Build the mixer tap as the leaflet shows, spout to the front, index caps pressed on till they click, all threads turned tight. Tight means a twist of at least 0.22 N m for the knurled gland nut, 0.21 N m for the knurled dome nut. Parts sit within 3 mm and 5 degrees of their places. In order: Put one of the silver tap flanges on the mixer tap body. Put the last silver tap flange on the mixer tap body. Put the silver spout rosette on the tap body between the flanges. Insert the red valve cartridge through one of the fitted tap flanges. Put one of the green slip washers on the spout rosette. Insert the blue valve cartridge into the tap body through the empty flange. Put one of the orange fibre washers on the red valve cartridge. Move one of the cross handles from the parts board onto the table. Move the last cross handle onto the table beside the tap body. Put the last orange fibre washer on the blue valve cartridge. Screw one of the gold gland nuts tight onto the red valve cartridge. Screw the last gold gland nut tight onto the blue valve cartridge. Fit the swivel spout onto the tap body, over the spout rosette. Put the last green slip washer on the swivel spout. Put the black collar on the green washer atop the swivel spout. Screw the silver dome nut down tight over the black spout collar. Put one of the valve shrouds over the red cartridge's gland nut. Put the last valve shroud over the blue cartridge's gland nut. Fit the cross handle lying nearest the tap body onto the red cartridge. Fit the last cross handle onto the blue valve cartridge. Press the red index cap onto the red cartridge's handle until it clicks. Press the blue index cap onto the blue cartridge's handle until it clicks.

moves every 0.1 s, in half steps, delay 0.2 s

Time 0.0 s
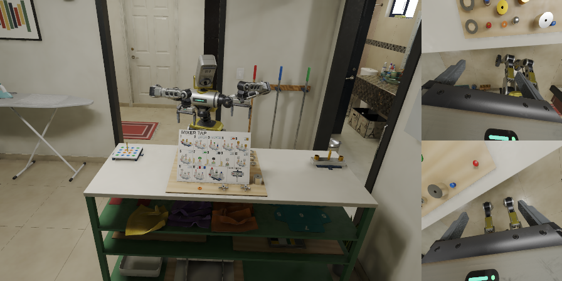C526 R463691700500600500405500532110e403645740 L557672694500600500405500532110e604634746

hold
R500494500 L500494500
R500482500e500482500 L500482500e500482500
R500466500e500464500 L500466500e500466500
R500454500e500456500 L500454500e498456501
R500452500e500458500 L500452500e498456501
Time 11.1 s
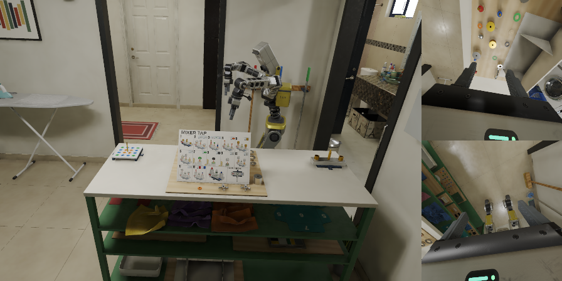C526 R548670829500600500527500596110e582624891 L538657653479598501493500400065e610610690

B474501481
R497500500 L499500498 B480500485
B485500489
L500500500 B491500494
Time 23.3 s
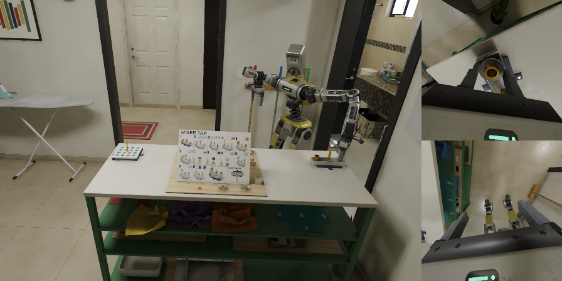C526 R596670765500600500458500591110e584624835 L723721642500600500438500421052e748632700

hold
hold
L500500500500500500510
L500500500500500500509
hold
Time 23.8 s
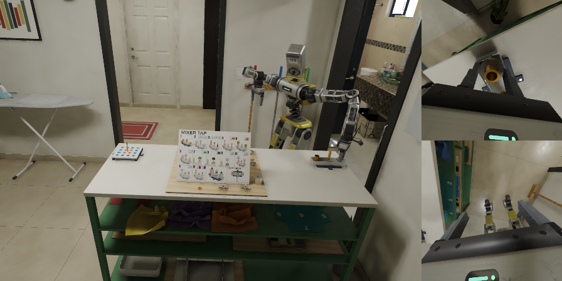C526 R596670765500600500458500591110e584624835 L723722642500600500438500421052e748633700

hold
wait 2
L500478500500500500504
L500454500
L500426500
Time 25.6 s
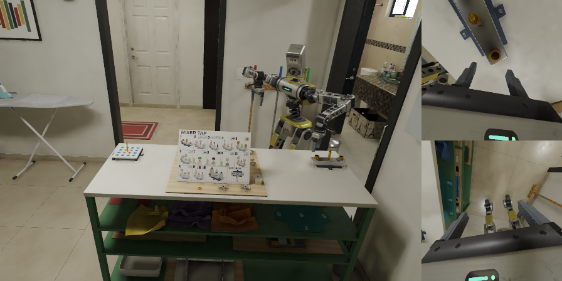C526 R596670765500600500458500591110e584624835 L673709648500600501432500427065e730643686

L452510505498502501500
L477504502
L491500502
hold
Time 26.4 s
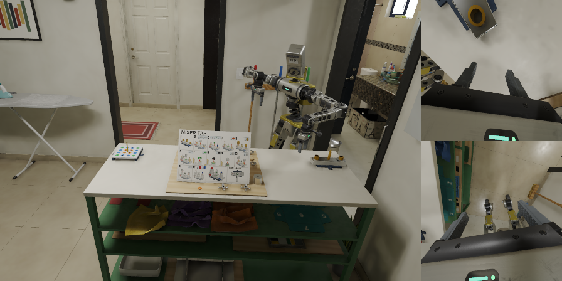C526 R596670765500600500459500591110e584624836 L659712649500600500430500428065e722651683

B513500461
R496502501 L496502501 B517499447
R497500502 L496502501 B521499438
B523498432
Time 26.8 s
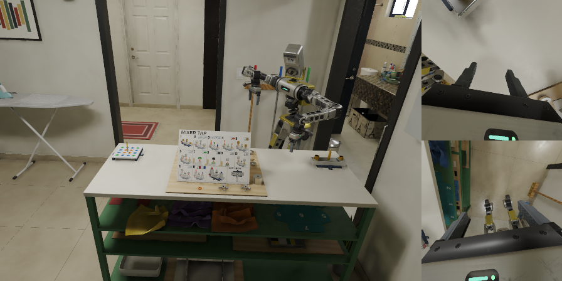C526 R585670775500600500471500596110e582624845 L632712652500600500421500438065e704651678

B523498431
B521499435
L500498500 B518499443
R502500499 B515499454
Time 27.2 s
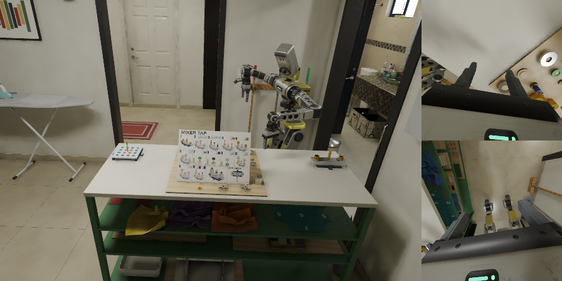C526 R572670791500600500489500599110e583624862 L596712662500600500411500454065e667651674

B510500468
R502500499 L503500498 B505500484
L506500495
hold
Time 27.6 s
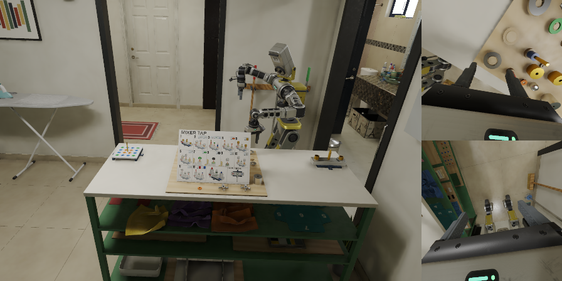C526 R566670802500600500499500600110e584624871 L576712670500600500407500463065e648651675

L501500502
hold
R499500498
hold
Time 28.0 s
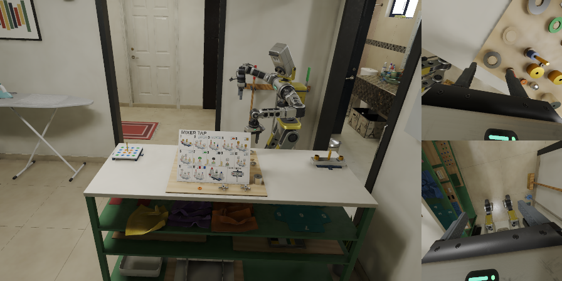C526 R567670801500600500499500600110e584624871 L578712670500600500407500463065e649651675

hold
L498518501
L497538502
L496556501
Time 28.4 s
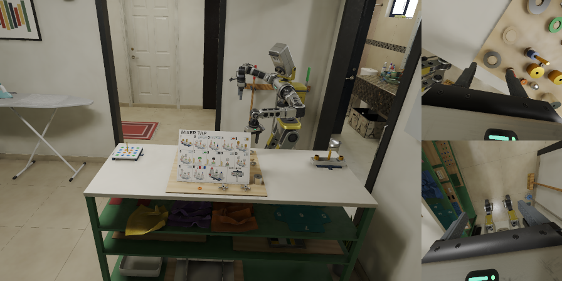C526 R567670801500600500499500600110e584624870 L577715670500600500407500463065e649651675

L497564500
L500556500
L500538500
L500520500
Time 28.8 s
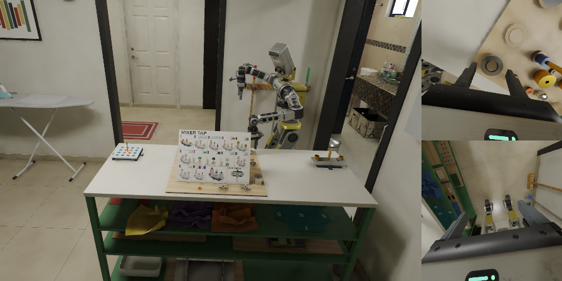C526 R567670801500600500499500600110e584624870 L577727670500600500407500463065e647654675

hold
hold
hold
L500500500500500500482
hold
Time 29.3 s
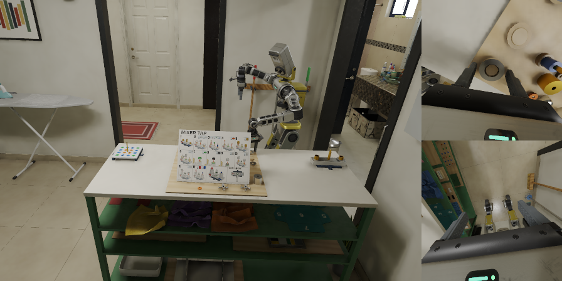C526 R567670801500600500499500600110e584624870 L577728670500600500407500463065e647655676

hold
hold
L500500500500500500497
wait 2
L500500500500500500492
hold
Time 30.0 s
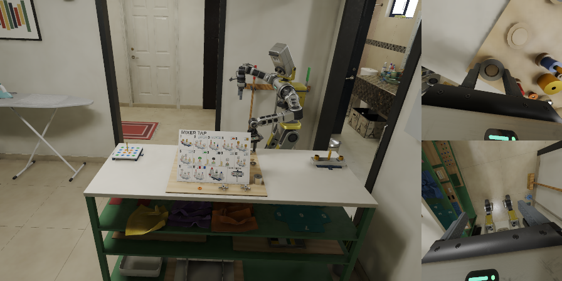C526 R567670801500600500499500600110e584624870 L577728670500600500407500463050e647655676

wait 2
L500482500
L502460499
L515440489500496500500
L529428476500490500500
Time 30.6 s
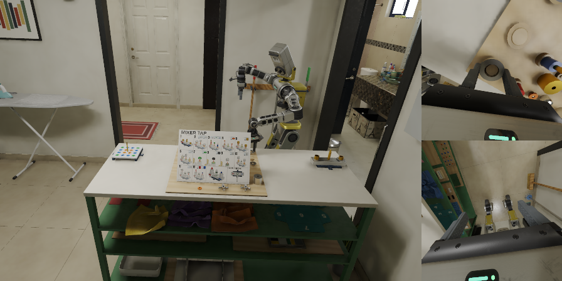C526 R567670801500600500499500600110e584624870 L577726670500600500407500463049e647654675

L548428460500484500500
L562434449500480500500
L563444451500478500500
L555452457502480499500
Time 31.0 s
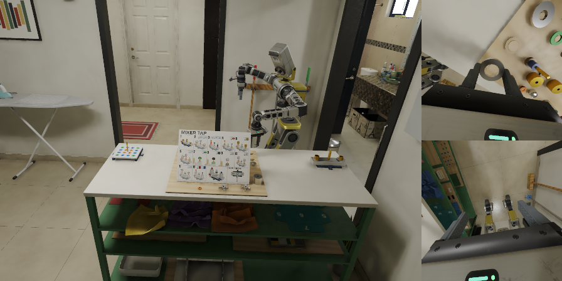C526 R567670801500600500499500600110e584624870 L587709662500600500412499453049e657643675

L541464468502486499500
L528476477500492500500
L513490488
L504498495
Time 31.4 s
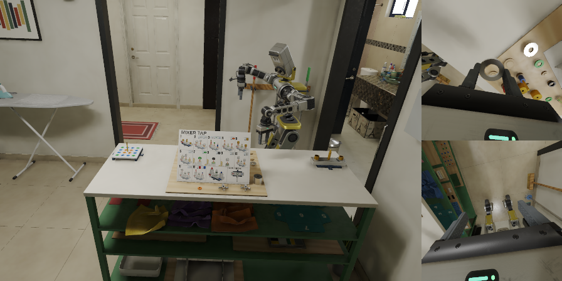C526 R567670801500600500499500600110e584624870 L596701655500600500418500443049e664636676

L500500500
hold
B500500501
L500500500500498500500 B497500509
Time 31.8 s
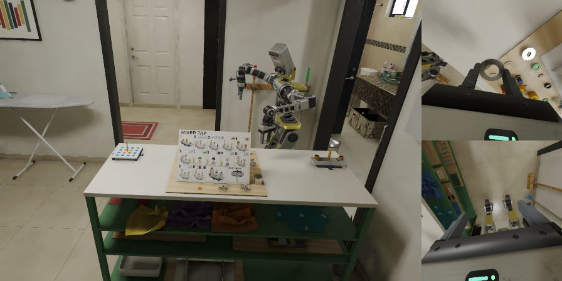C526 R567670801500600500499500600110e584624870 L597701654500600500418500443049e665636676

B492500523
L503500498 B486500539
R503498498 B482499552
L504498499 B479499562
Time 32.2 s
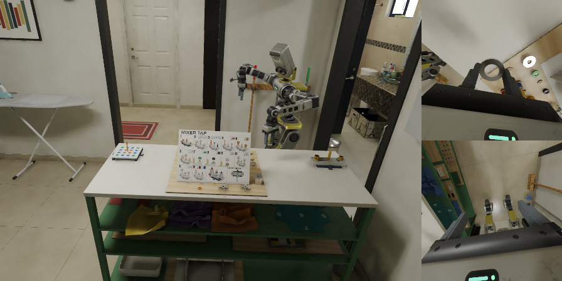C526 R570670795500600500492500600110e583624865 L610701650500600500422500437049e676636676

R502500499 L503498500 B477498568
B476498569
B478499565
B481499557
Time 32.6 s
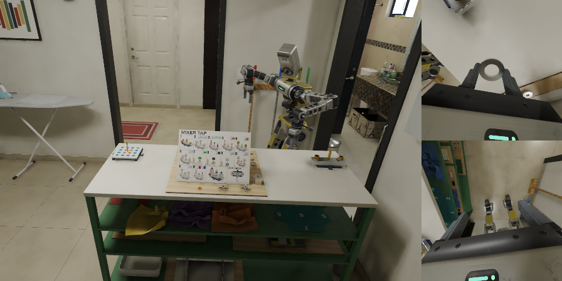C526 R586670774500600500470500595110e583624848 L657701642500600500438500421049e712635682

B484499546
B489499532
B495500515
R496502501 L493500500
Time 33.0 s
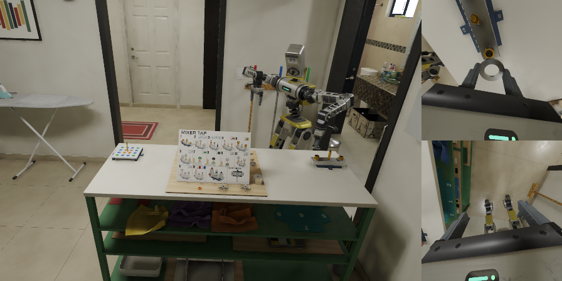C526 R597670765500600500459500591110e584624836 L684701643499600500449500414049e736635690

hold
R498500501
hold
hold
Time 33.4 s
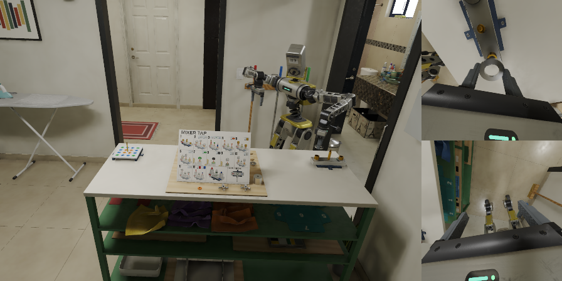C526 R596670765500600500459500591110e584624836 L683701643500600500448500414049e736636690

hold
L497516500
L497532500
L497548500
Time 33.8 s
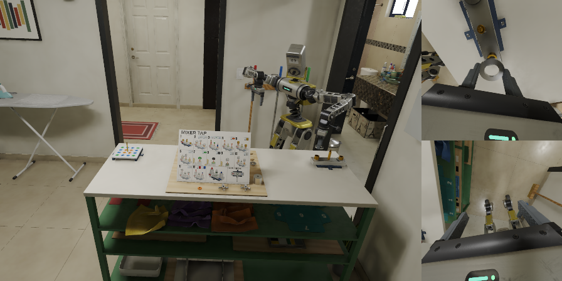C526 R596670765500600500459500591110e584624836 L683702643500600500448500414049e736636690

L500554500
L500548500
L500534500
L500518500
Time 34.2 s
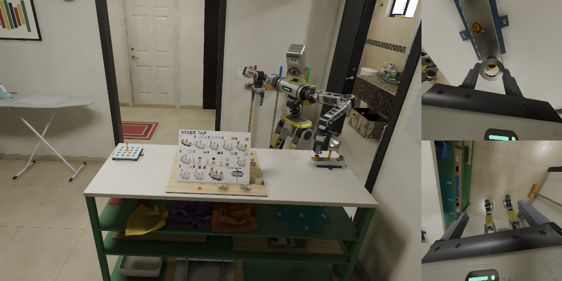C526 R596670765500600500459500591110e584624836 L682714643500600500448500414049e735638689

hold
hold
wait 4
L500504500
L500510500
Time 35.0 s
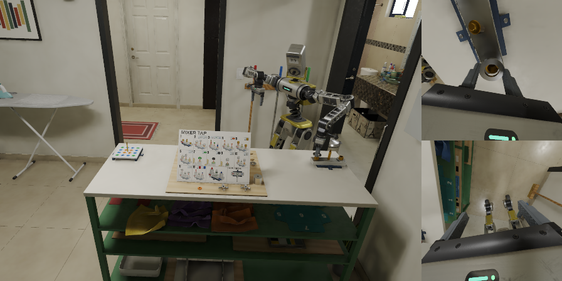C526 R596670765500600500459500591110e584624836 L682715643500600500448500414049e734639689

L500512500
L500510500
hold
hold
